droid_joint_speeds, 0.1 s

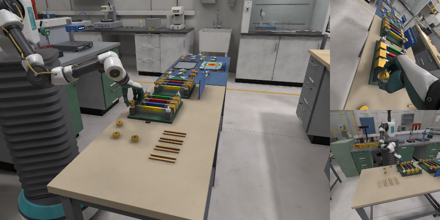R joints 22 28 84 52 -80 -43, 518 -351 932, 0 -1 -100, 75 66 -1, 34, tips 15 22 125, 21 72 126, 4 71 125, -12 72 122, -28 74 109. Torso joints 459. Base. Camera 447 -1401 1381, 20 88 -43, 97 -23 -1

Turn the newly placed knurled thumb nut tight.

[0.76, -0.14, -1.12, 0.24, -0.90, -1.77, 0.64, 0.000, 0.000, 0.000, 0.000, 0.000, 0.000, 0.000, 0.000, 0.000, 0.000, 0.000, 0.000, 0.000, 0.000, 0.000, 0.000, 0.000, 0.000, 0.00]
